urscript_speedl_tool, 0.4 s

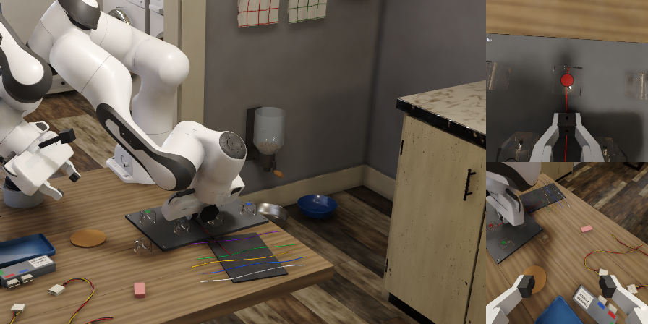R -352 751 1580, 75 64 -15, -19 -1 -98, 80. L -87 913 1780, -33 84 43, 80 0 61, 1. Camera 1823, 2 40 92, 100 -4 0

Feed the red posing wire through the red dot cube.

speedl(in_tool([0.000, 0.000, 0.000, 0.00, 0.00, 0.00]), a=5) # right
rq_move(0) # right
speedl(in_tool([0.016, -0.001, 0.010, 0.00, 0.00, 0.01]), a=5) # left
rq_move(245) # left
